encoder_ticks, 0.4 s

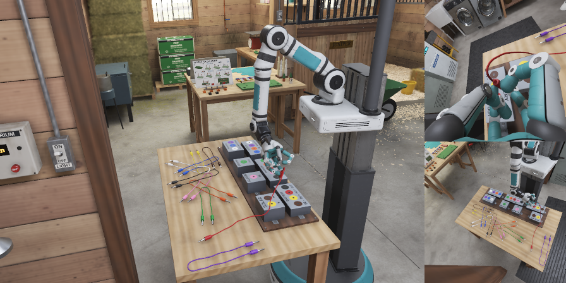R joints -11 47 130 80 58 -7, 335 266 173, -27 80 -54, 35 -44 -83, 25, tips 0 28 100, 26 -8 108, 12 12 147, -12 12 147, -26 -9 108. Torso joints 882. Base. Camera 636 1470 891, 0 -91 -42, -100 3 -5
1928,2581,3524,2955,2709,1970,25,0,28,100,26,-8,108,12,12,147,-12,12,147,-26,-9,108,882,0,0,2048

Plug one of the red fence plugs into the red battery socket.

1989,2720,3535,3008,2776,1911,10,0,28,99,26,-9,108,0,10,143,0,10,143,-26,-8,109,882,0,0,2048
